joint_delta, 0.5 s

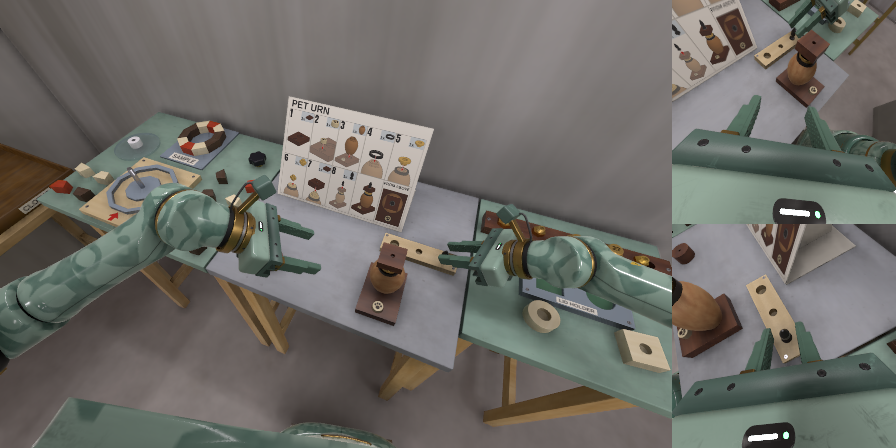R joints 55 57 -79 100 -100 27 -37, 498 -180 48, 40 64 -65, 85 -53 -1, 31. L joints 26 46 -37 126 -132 68 -39, 408 96 138, 26 -72 -64, -94 -34 0, 62. Torso joints 335. Base. Head 8 52. Camera 141 10 571, 60 9 -79, 14 -99 0

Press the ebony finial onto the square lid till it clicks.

R492488499486496488499500 L502498498497501501498500 B500500500
